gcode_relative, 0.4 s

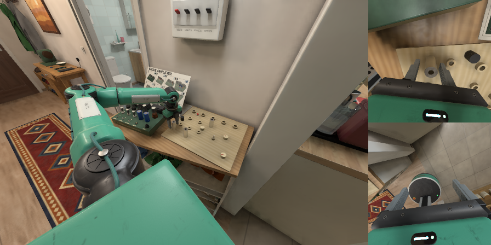R 551 -186 250, 0 0 -100, 0 -100 0, 110. L 419 579 50, 0 0 -100, 100 8 0, 48. Base. Head 52 40. Camera 107 69 566, 47 60 -64, 79 -62 0

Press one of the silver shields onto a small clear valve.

T2 G91 G1 X0.7 Y0.3 Z-3.0
